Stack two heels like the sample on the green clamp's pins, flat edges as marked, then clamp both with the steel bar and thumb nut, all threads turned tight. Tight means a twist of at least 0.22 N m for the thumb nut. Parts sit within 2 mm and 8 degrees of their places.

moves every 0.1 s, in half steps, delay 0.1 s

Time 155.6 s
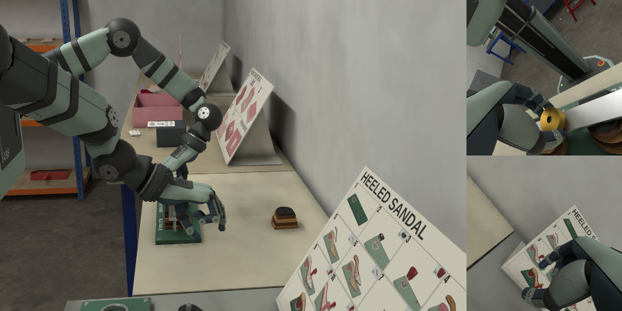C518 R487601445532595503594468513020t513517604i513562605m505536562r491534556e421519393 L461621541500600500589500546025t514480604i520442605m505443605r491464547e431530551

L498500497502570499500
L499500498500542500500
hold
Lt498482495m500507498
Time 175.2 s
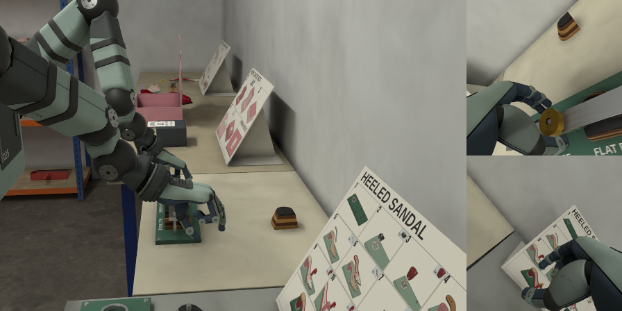C518 R487601445532595503594468513020t512517604i513562605m505536562r491534556e421519393 L461622542499600499419499441043t513489604i520433606m506433605r492466555e420512547

L494500499500390500500
L496500500498390501500
L497502502499390503500
L496502500499388503500
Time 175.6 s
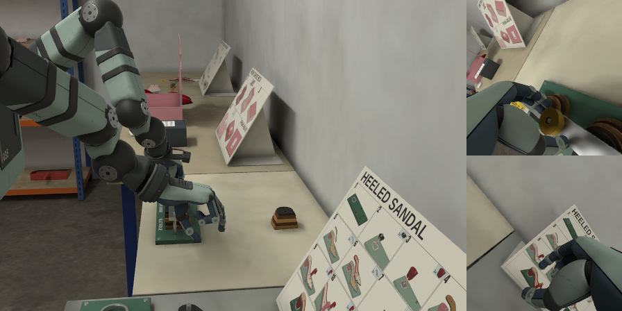C518 R487601445532595503594468513020t512517604i513562605m505536562r491534556e421519393 L460622542501600499487499401043t513489604i520433606m506433605r492466555e424518534

L494500499498390501500
L496500500500390500500
L496500500498390501500e523548500
L496500500498392501500
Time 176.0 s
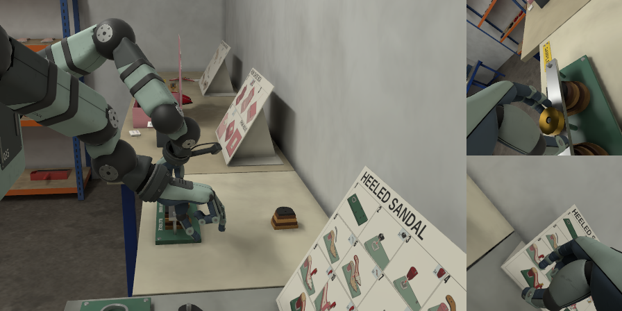C518 R487601445532595503594468513020t512517604i513562605m505536562r491534556e421519393 L460622541501600500564500424043t513489604i520433606m506433605r492466555e431528533

L498498501498392501500e518536526
L498500501498390501500e514526553
L497498502498402501500t500497500i500503500m500503500
L495498503498420501500t500493500i500507500m500506500
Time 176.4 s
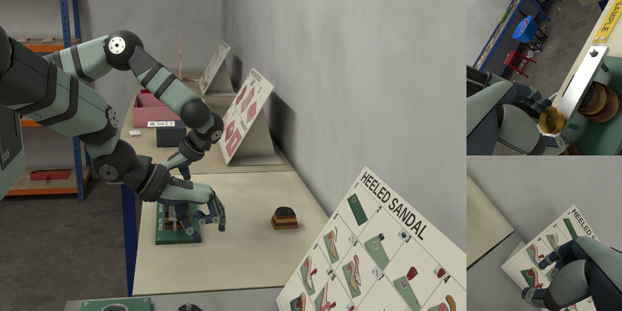C518 R487601445532595503594468513020t512517604i513562605m505536562r491534556e421519393 L460622541501600500600499493043t513489604i520433606m506433605r492466555e434535540

L497498502500446500500t500490500i500510500m500510500e497510560
L497500499500474500500t500490500i500506500m500510500
Lt500497500i500506500m500505500
Lt500497499i499503499m500501499
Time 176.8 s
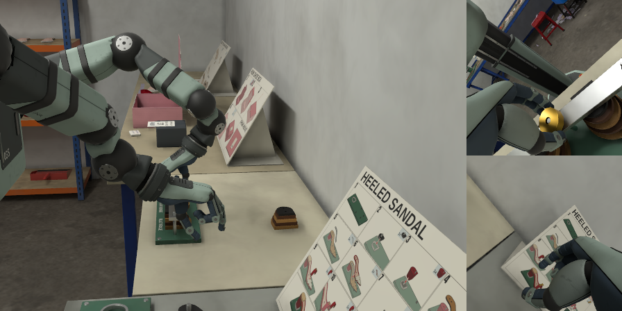C518 R487601445532595503594468513020t512517604i513562605m505536562r491534556e421519393 L460622541500600500596500526028t513482605i520441606m506442606r492466555e434537554

Lt501485496i499508498m499506497r500500499
Lt502473491i498513496m499511495r500500497
Lt502476493i498511497m499509497
L496498500500512500500t502478494i498512497
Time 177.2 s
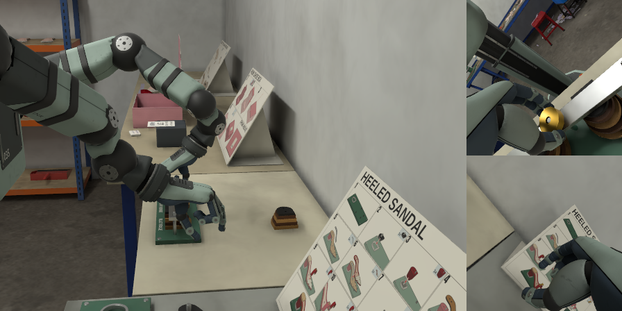C518 R487601445532595503594468513020t512517604i513562605m505536562r491534556e421519393 L460622541500600500597500526025t513480604i520442605m505443604r492466553e434538554

L496498500500536500500t502479494r500500498
L496500500502562499500r500500498
L496500500502588499500r500500498
L494500501500606500500
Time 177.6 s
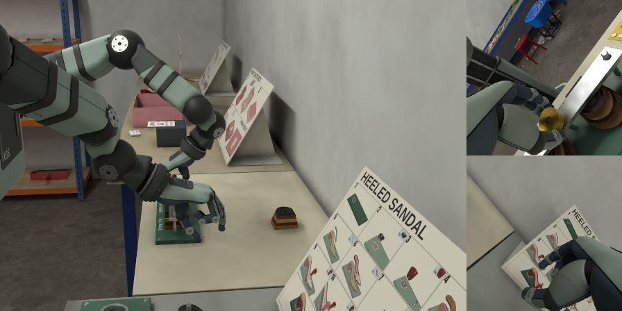C518 R487601445532595503594468513020t512517604i513562605m505536562r491534556e421519393 L460622541500600501600500493025t513480604i520442605m504444604r492466551e434535545

L495500503500612500500t501477492i499513496m501509497r500500498
L497500502499610498500t501474491i498514496
L497500502499610498500m500510497r500499498
L498500504501610497500e478466490
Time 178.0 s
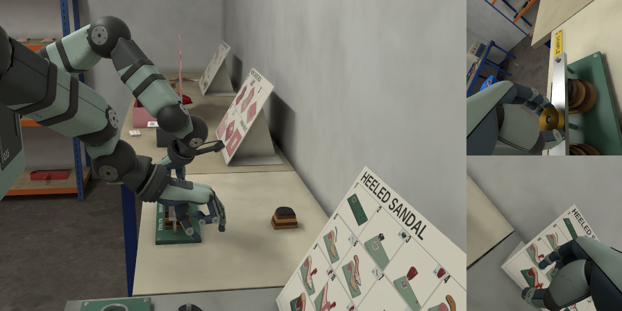C518 R487601445532595503594468513020t512517604i513562605m505536562r491534556e421519393 L460622541500600500564499423024t513480604i520442605m505444605r492466549e429527529

L499500503502610499500t501476492m500509497r500499499e484470517
L499500503502610499500t500477493r500499499
L501500502501610497500t500478493i499513496m500508497
L501500502499610498500t500479494i499512497r500499499
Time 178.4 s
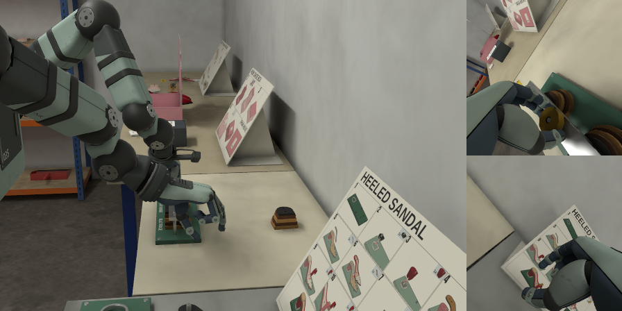C518 R487601445532595503594468513020t512517604i513562605m505536562r491534556e421519393 L460622542500600500486500401024t512480604i519443606m505444605r492465547e424519528

L503500501500610500500t501481495i499511497m500507498
L503498501500608500500e484474559
L502498499499604498500t502482495i499510497
L502498499501598497500m500507498e485482587
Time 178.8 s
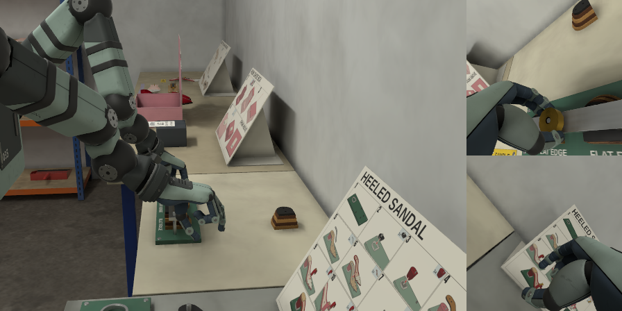C518 R487601445532595503594468513020t512517604i513562605m505536562r491534556e421519393 L460622542499600500419499441025t511480604i520443606m505443605r492464547e419511535

L502498499501590497500e483490595
L502498499501582497500t503480494m500507497
L503498501499582498500
L503498501500586500500
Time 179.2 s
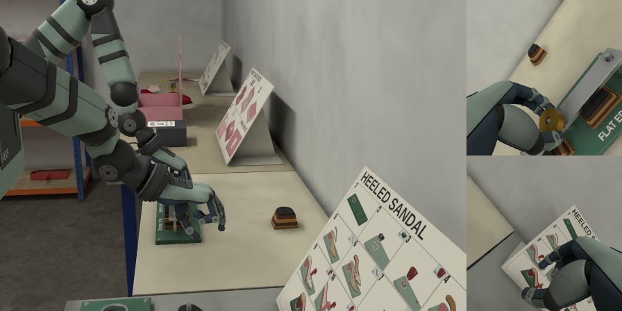C518 R487601445532595503594468513020t512517604i513562605m505536562r491534556e421519393 L460623541499600500400499502025t511481604i521443605m505443605r492464547e415509556

L502498499502590499500t503477493i498511497m500508497
L502498499502598499500t502476492i498512496
L501498497500606500500
L501498497500612500500
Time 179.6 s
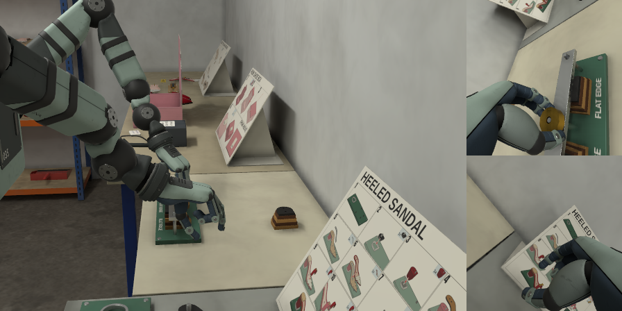C518 R487601445532595503594468513020t512517604i513562605m505536562r491534556e421519393 L461623541499600501424499565024t513481604i520443605m505444605r492464547e411514575

L501498497500612500500
L498498497500612500500
L498498497500610500500t501478493
L498498497500594500500
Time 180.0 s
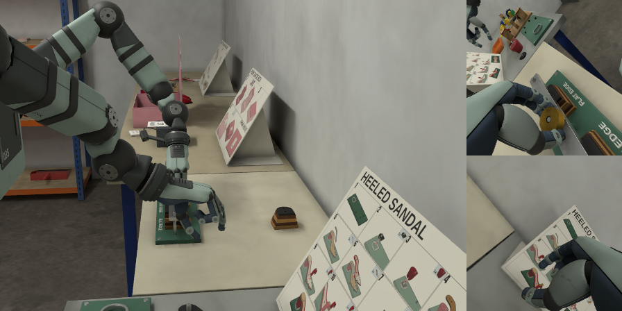C518 R487601445532595503594468513020t512517604i513562605m505536562r491534556e421519393 L461623541500600500496500600024t513480604i521442605m505444605r492464547e417520575

L496498498502572499500
L496498498503542501500
L496498498501516502500
hold
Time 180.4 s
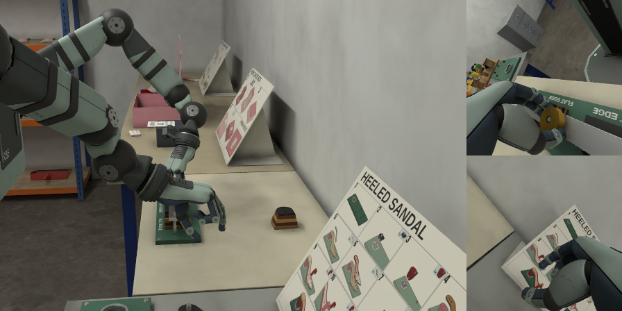C518 R487601445532595503594468513020t512517604i513562605m505536562r491534556e421519393 L461623541500600500538499592024t514480604i520442605m505444605r492464547e424524567

hold
hold
L496498498501518502500
L496498498501536502500t498478494m500507498
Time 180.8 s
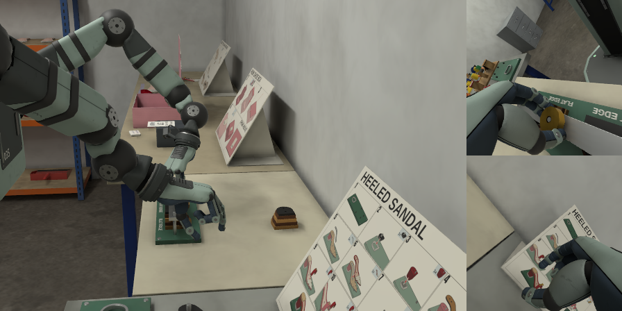C518 R487601445532595503594468513020t512517604i513562605m505536562r491534556e421519393 L461623541500600500540500592024t514480604i520442605m505444605r492464547e424525567

L494498499502552499500
L494498499502564499500
L494500499500558500500t496479493i498512497m500506498
L496500500500544500500
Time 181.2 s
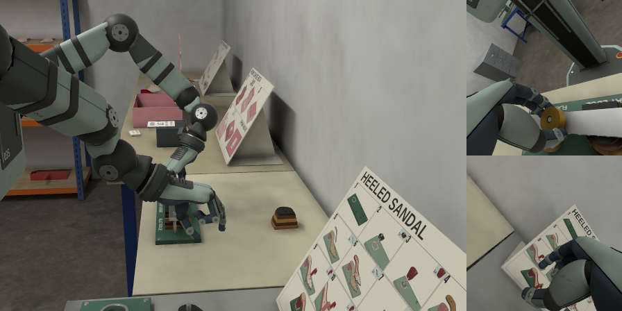C518 R487601445532595503594468513020t512517604i513562605m505536562r491534556e421519393 L461623540500600501572499569024t516481605i520442605m505445605r492464547e428527560

L494498501500526500500t494480493i499512497m500504498
Lt493480493
Lt493477492i500513496m501505498
Lt493475492i499514496m501506498
